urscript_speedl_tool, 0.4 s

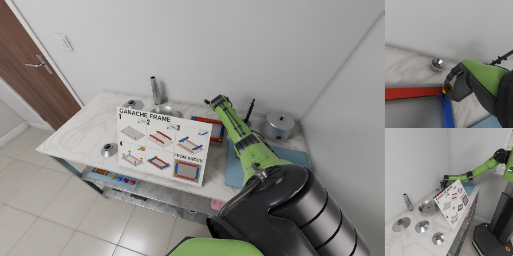R 192 648 645, 0 100 0, 73 0 68, 8, tips 6 31 125, 24 64 125, 7 45 70, -10 42 62. Base. Head -38 48. Camera 690, 0 74 67, 100 0 0

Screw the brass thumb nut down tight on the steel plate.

speedl(in_tool([0.000, 0.000, 0.000, 0.00, 0.00, 0.00]), a=5)
rq_move(255)
set_thumb([0.010, 0.001, -0.003])
set_index([-0.009, 0.001, 0.002])
set_middle([0.000, 0.000, 0.000])
set_ring([0.000, 0.000, 0.000])
set_base([0.000, 0.000, 0.000])
set_head([0.00, 0.00])
